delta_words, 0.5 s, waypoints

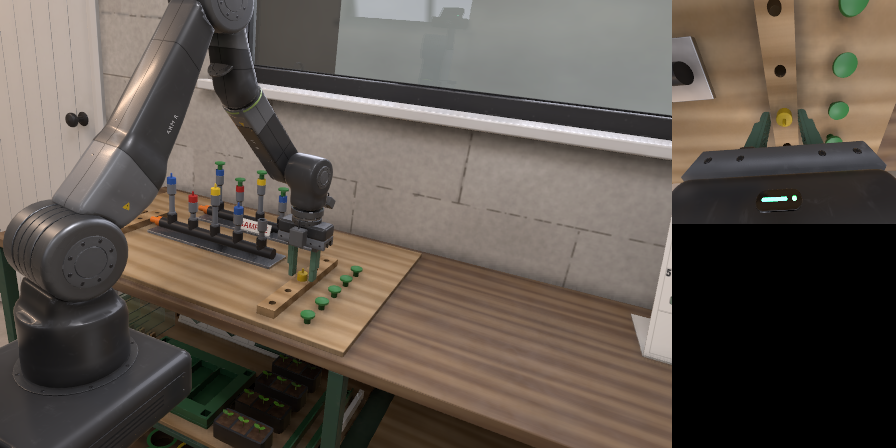R -29 461 945, 0 100 0, 91 0 -41, 39. Base. Camera 508, 3 34 94, 100 -10 0

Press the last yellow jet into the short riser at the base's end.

R down 2 tipaway 0 close 39
